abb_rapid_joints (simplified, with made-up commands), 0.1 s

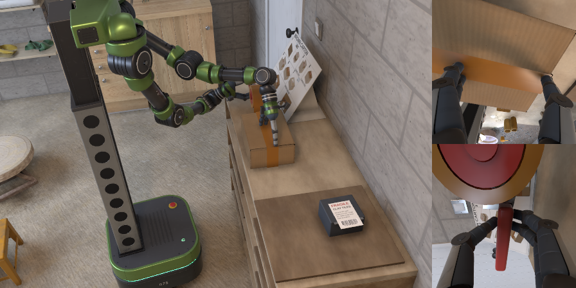R joints -46 21 52 -136 -77 -59, 638 77 105, 97 -24 -5, -6 -2 -100, 16, tips 0 -17 145, 12 19 147, -12 15 146. L joints -42 55 41 32 -73 128, 573 -297 118, -4 1 -100, -4 -100 -1, 126, tips 0 75 145, 12 -75 146, -12 -74 146. Torso joints 618. Base. Camera 37 -1640 1193, 18 77 -61, 96 -28 -8
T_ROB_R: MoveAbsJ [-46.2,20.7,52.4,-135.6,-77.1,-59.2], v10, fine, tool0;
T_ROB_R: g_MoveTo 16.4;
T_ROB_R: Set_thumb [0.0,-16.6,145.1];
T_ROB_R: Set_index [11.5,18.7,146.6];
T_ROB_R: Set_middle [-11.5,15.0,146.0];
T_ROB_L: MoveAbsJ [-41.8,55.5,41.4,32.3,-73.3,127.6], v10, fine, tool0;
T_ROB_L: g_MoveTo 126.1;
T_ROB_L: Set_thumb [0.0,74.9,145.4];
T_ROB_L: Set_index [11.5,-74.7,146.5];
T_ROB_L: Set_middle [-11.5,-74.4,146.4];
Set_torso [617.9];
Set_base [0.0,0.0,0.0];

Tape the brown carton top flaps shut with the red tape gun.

T_ROB_R: MoveAbsJ [-46.7,19.9,58.5,-132.1,-77.4,-59.0], v300, fine, tool0;
T_ROB_R: g_MoveTo 1.4;
T_ROB_R: Set_thumb [0.0,2.0,137.5];
T_ROB_R: Set_index [11.5,-2.9,137.5];
T_ROB_R: Set_middle [-11.5,-0.8,139.8];
T_ROB_L: MoveAbsJ [-41.8,55.6,40.4,32.2,-72.9,127.3], v40, fine, tool0;
T_ROB_L: g_MoveTo 117.3;
T_ROB_L: Set_thumb [0.0,71.7,146.6];
T_ROB_L: Set_index [11.5,-69.7,148.5];
T_ROB_L: Set_middle [-11.5,-73.2,147.3];
Set_base [0.0,0.1,0.0];
